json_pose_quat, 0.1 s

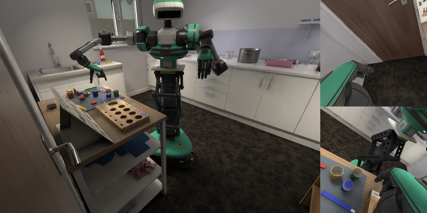R 356 -464 1039, -2 -1 -100, -73 68 0, 65, tips 15 -10 124, 15 98 125, 6 43 75, -10 40 66, -22 39 60. L 419 267 1128, 0 0 -100, -100 0 0, 96, tips 15 12 123, 21 -106 124, 4 -106 125, -13 -107 122, -28 -104 102. Base. Camera 1271 239 1347, -86 -22 -46, -23 97 -3
{"right": {"position": [0.356, -0.464, 1.039], "rotation": [0.009, 0.400, -0.917, 0.002], "gripper": 0.065, "thumb": [0.015, -0.010, 0.124], "index": [0.015, 0.098, 0.125], "middle": [0.006, 0.043, 0.075], "ring": [-0.010, 0.040, 0.066], "little": [-0.022, 0.039, 0.060]}, "left": {"position": [0.419, 0.267, 1.128], "rotation": [0.001, 0.707, -0.707, 0.001], "gripper": 0.096, "thumb": [0.015, 0.012, 0.123], "index": [0.021, -0.106, 0.124], "middle": [0.004, -0.106, 0.125], "ring": [-0.013, -0.107, 0.122], "little": [-0.028, -0.104, 0.102]}, "base": [0.000, 0.000, 0.000]}

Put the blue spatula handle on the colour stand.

{"right": {"position": [0.362, -0.466, 0.995], "rotation": [0.040, 0.395, -0.918, 0.017], "gripper": 0.050, "thumb": [0.015, 0.002, 0.125], "index": [0.015, 0.086, 0.119], "ring": [-0.010, 0.040, 0.067], "little": [-0.021, 0.039, 0.060]}, "left": {"position": [0.420, 0.267, 1.128]}}
